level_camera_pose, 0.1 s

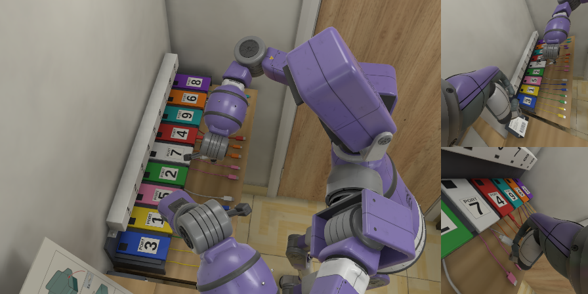R -22 1144 771, 10 100 -2, -10 3 99, 0, tips 17 38 106, 19 52 108, 7 45 63, -10 43 56. L -72 818 380, 0 100 0, 58 0 -82, 4, tips 18 -33 107, 18 -61 108, 6 -43 74, -10 -40 66. Base. Camera 2078, 0 82 58, 100 0 0
R495786443510600498490503599000t500500500i500500500m500500500r500500500 L482704345500600500558500418004t500500500i500500500m500500500r500500500 B500500500

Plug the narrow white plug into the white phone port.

R495789444510599496510503599000t501507496i501493496 L482705345500600500558500418004
